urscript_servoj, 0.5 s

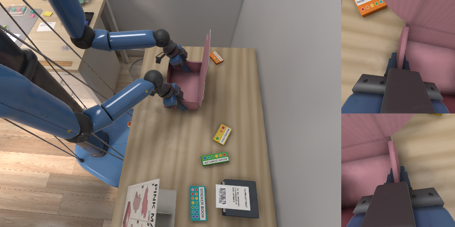R joints -42 0 87 -25 -68 56, 453 5 766, 52 -7 -85, -14 -99 0, 14. L joints 4 -10 97 7 -56 -14, 482 222 767, 52 -6 -85, -13 -99 0, 14. Torso joints 708. Base. Camera 430 -446 1591, -4 45 -89, 100 -1 -5
servoj([-0.7374, 0.0044, 1.5100, -0.4437, -1.1809, 0.9755]) # right
rq_move(217) # right
servoj([0.0780, -0.1696, 1.6872, 0.1274, -0.9823, -0.2494]) # left
rq_move(218) # left
set_torso([0.708])
set_base([0.000, 0.000, 0.0000])

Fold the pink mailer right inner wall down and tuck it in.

servoj([-0.6742, 0.0177, 1.4934, -0.4065, -1.1119, 0.8548]) # right
rq_move(227) # right
servoj([0.0214, -0.1616, 1.6847, 0.0402, -0.9746, -0.0905]) # left
rq_move(228) # left
set_base([0.000, 0.000, 0.0011])
